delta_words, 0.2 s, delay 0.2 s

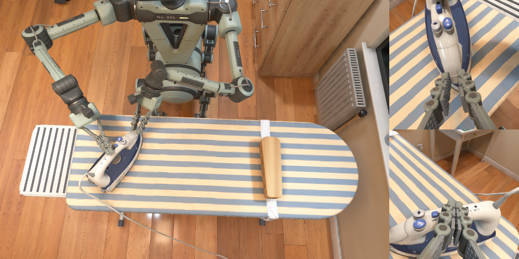R -280 941 263, 46 56 -69, -83 0 -56, 0. L -199 1008 367, -38 75 -54, -82 -1 57, 13. Camera 1945, 1 94 34, 100 -1 0

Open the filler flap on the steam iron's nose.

R left 1 down 10 near 2 tipaway 1 open 1 L right 3 up 17 away 6 tipaway 7 tipright 5 close 13
